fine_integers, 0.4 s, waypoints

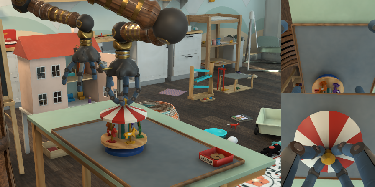R 459 -5 222, -1 -1 -100, 55 83 -1, 26, tips 0 -23 177, 23 0 178, -1 22 177, -22 -1 177. L 405 308 235, 0 0 -100, 57 82 0, 195, tips 0 117 175, 117 0 175, 0 -117 175, -117 0 175. Camera -140 -1477 679, 40 88 -26, 91 -42 -1
45948,-533,22180,-9094,-30048,160,2570,0,-2295,17734,2334,-7,17753,-80,2234,17737,-2192,-92,17691,40527,30787,23450,-9437,-29949,-11,19540,0,11715,17494,11690,-16,17475,35,-11678,17472,-11661,-26,17470

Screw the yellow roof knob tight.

45894,-424,22248,-20780,-23621,67,1102,0,-1087,17055,429,60,16698,103,448,16744,-580,-25,16791,40491,30809,23438,-9434,-29947,-30,19540,0,11735,17538,11723,-16,17460,37,-11711,17457,-11699,-26,17454
